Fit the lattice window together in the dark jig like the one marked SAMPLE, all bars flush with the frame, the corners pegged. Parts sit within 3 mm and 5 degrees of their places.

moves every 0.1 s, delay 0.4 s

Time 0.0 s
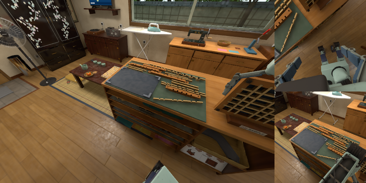C545 R599564299500600500564500423138e547499228 E550545

hold
B500501501
B501504502
B503507504
B504511507
B505514509
B506518511
B507521513
B508524515
B509526516
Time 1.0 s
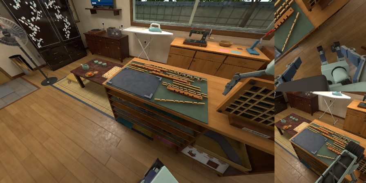C545 R599564299500600500564500423138e547499229 E550545

B510529518
B511531519
B511533520
B511535521
B512537523
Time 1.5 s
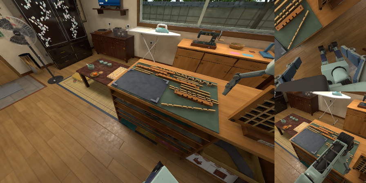C545 R599564299500600500564500423138e547499230 E550545

B513537524
B513537524
B513539524
B513540524
B513539524
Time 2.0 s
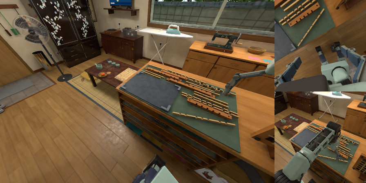C545 R599564299500600500564500423138e547499230 E550545

B512538523
B512537523
B512535522
B512533521
B511532519
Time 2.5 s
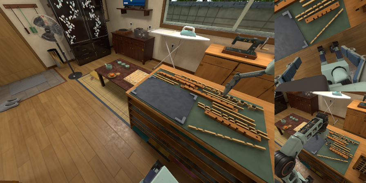C545 R599564299500600500564500423138e546499230 E550545

B510531519
B509528517
B508525516
B508522514
B507519512
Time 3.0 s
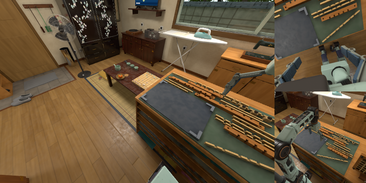C545 R599564299500600500564500423138e547499228 E550545

B506516510
B504512508
B503509505
B502505503
hold
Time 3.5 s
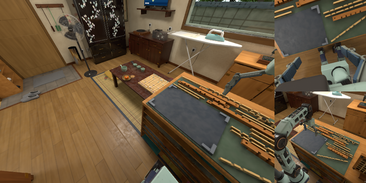C545 R599564299500600500564500423138e547499229 E550545

hold
hold
hold
R500499500
R500495500e500496500
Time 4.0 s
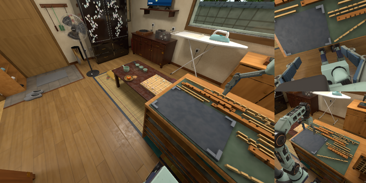C545 R599564299500600500564500423138e547499228 E550545

R500489500e500488500
R500482500e500481500
R500477500e500479500
R500473500e500479501
R500477500e500480501
R500481500e501480500
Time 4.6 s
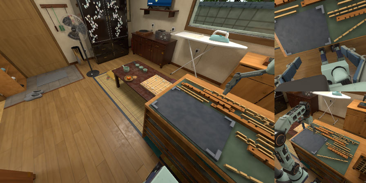C545 R599563299500600500564500423138e547498228 E550545

R500482500e501480500
R500480500e500480500
R500479500e500480500
R500481500e500480500
R500480500e500479500
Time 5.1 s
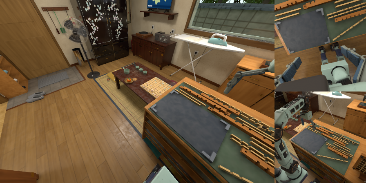C545 R599562299500600500564500423138e547498228 E550545

R500482500e500479500
R500488500e499482500
Re499491500
hold
hold
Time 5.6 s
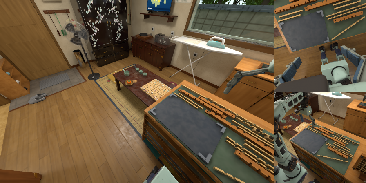C545 R599562299500600500564500423138e547499228 E550545

hold
hold
E497500
E480501
E450503
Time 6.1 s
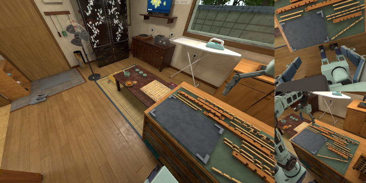C545 R599564299500600500564500423138e547499228 E550545

E416505
E390507
E378508
E382508
E403506
E437504
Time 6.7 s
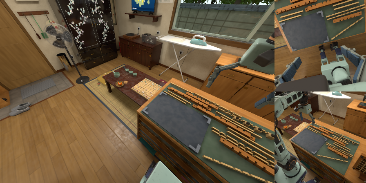C546 R575563325500600500584500446138e546499242 E533546

hold
hold
hold
hold
hold
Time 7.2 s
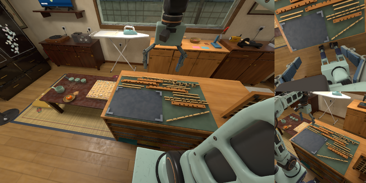C547 R524563349500600500600500490138e536498262 E506548

hold
R504508507500496500460
R508517515500490500460
R513528525500484500460
R517536532500480500460
R520542538500477500460
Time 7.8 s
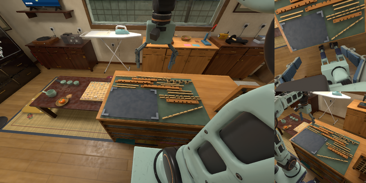C547 R523564351500600500600500494138e536498264 E505548

R521543540501475500460e498509540
R521543540501475500460
R520544540501475500464
R521544540501475500500
R521543539501475500500
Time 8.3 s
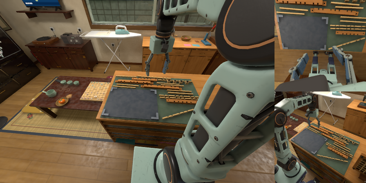C548 R533586370500600499593500537070e536502281 E505548

R521543539502475500500
R521543540502475500500
R521542539501475500500
R520544540501475500500
R520543540502475500500
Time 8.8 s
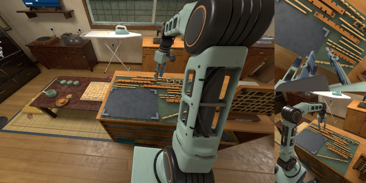C548 R544608390500600499569501572041e539513306 E505548

R520543539502475500500
R518542535501478500500
R514540528501481500500
R509532517502489499500
R504522508
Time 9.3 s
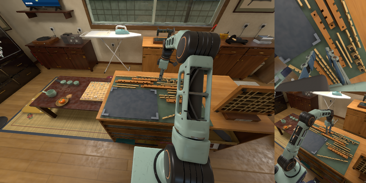C548 R556634412499600499524501597041e548534328 E505548

R500510503
hold
hold
hold
R501508502500499500500
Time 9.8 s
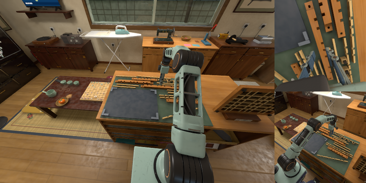C548 R559646419500600500511500599041e551548336 E505548

R501518503
R501527503
R500530501
R500527500
R500519500
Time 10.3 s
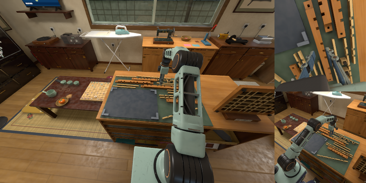C548 R559652420500600500510500599041e551550337 E505548

R500511500
R500507500
hold
R500501500
hold
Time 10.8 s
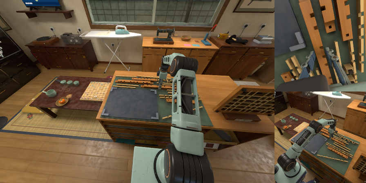C548 R560662420500600500510500599041e552556340 E505548

hold
R500500500500500500460
hold
hold
hold
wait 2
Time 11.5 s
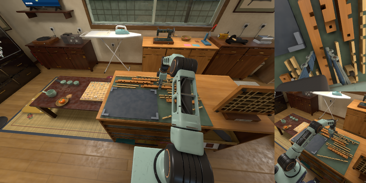C548 R560663420500600500510500599037e552557340 E505548

R500494500
R500483500
R500475500
R500473500
R494476495
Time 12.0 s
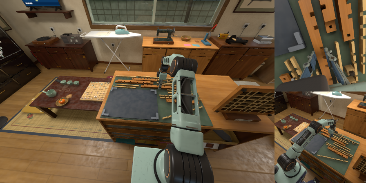C548 R560662420500600500510500599031e552556340 E505548

R485480485
R476485476
R469492469
R466498466499499500500
R464500465
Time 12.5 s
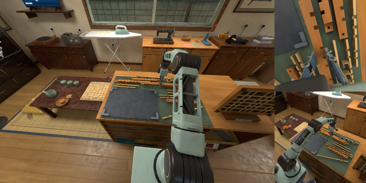C548 R556650417500600500510500599030e550547335 E505548

R464499464
R463499464
R463499463
R464499464
R464499464
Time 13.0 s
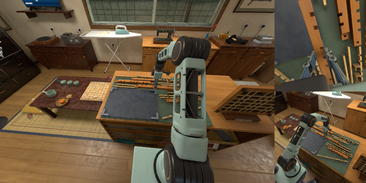C548 R540648401500600501509499600030e542530325 E505548

R465500465
R464500464
R464499465499499500500
R464499465
R463500464
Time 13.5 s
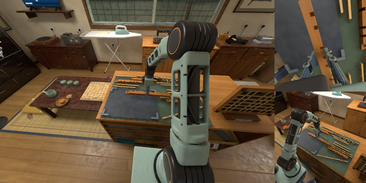C548 R518648379500600501509499600030e533519315 E505548

R464500465
R465499465
R466501466
R468505468
R475509475
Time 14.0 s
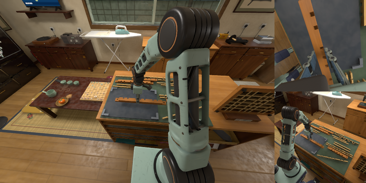C548 R500648361500600500509500600030e524514306 E505548

R486513486
R495512495
R499506499
hold
hold
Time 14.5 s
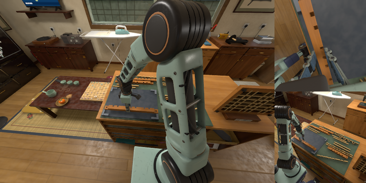C547 R483651345500600500508500600030e516513302 E505548

R500500500
R500501499500499500500
R501503499
R501504500
R500505500
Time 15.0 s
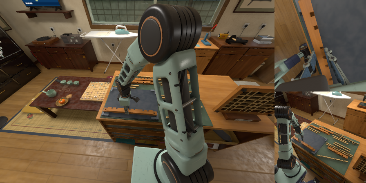C548 R483654345500600500508500600030e516514303 E505548

R500505500e494502501
R500505500
R499505500
R500505500
R500505500
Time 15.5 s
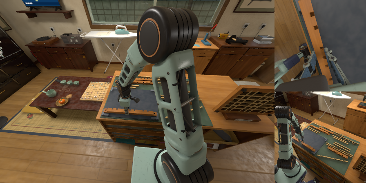C548 R483656344500600499508501600030e514515304 E505548

R500505500
R500505500
R500505500
R500505500
R500504500
